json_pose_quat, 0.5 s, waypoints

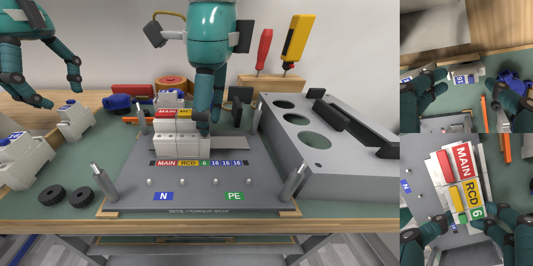R 405 -13 84, 3 0 -100, 98 -21 3, 27, tips 0 -23 144, 12 31 146, -12 12 143. L 471 269 104, 0 0 -100, 98 -22 0, 54, tips 0 36 145, 12 -35 147, -12 -35 147. Base. Head 0 37. Camera 193 0 216, 80 0 -60, 0 -100 0
{"right": {"position": [0.405, -0.013, 0.084], "rotation": [0.009, 0.778, 0.628, 0.014], "gripper": 0.027, "thumb": [0.000, -0.023, 0.144], "index": [0.012, 0.031, 0.146], "middle": [-0.012, 0.012, 0.143]}, "left": {"position": [0.471, 0.269, 0.104], "rotation": [0.001, -0.780, -0.625, 0.002], "gripper": 0.054, "thumb": [0.000, 0.036, 0.145], "index": [0.012, -0.035, 0.147], "middle": [-0.012, -0.035, 0.147]}, "base": [0.000, 0.000, 0.000], "head": [-0.002, 0.648]}

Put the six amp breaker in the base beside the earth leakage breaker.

{"right": {"position": [0.406, -0.013, 0.092], "rotation": [0.009, 0.777, 0.629, 0.010], "gripper": 0.013, "thumb": [0.000, -0.008, 0.139], "index": [0.012, 0.012, 0.142]}, "left": {"position": [0.473, 0.269, 0.105], "thumb": [0.000, 0.036, 0.146]}, "head": [-0.002, 0.646]}
